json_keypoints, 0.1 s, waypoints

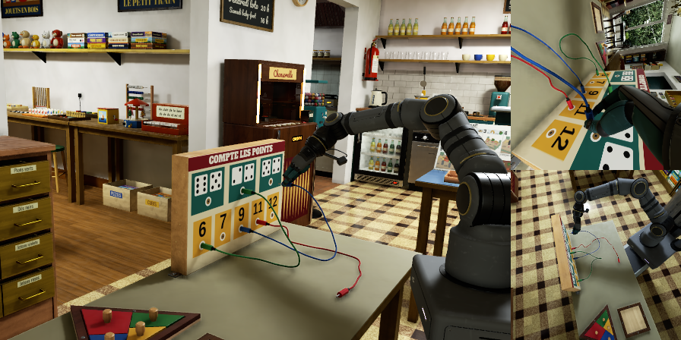R 497 -334 170, 52 -21 -83, 38 93 0, 2, tips 13 30 104, 13 50 105, 5 38 52. Base. Camera 344 946 457, 18 -96 -19, -98 -20 4
{"arm": {"points": [435.2, -309.0, 270.0, 493.0, -344.3, 170.3, 501.2, -324.2, 170.3], "thumb": [12.8, 29.5, 104.1], "index": [13.2, 49.8, 105.0], "middle": [5.0, 38.1, 52.4]}, "base": [0.0, 0.0, 0.000]}

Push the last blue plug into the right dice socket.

{"arm": {"points": [443.5, -312.7, 262.1, 510.1, -350.1, 169.0, 517.4, -331.5, 168.8], "thumb": [14.4, 41.7, 100.0], "index": [14.9, 38.4, 100.6], "middle": [5.0, 38.1, 52.3]}, "base": [0.0, -0.1, 0.000]}
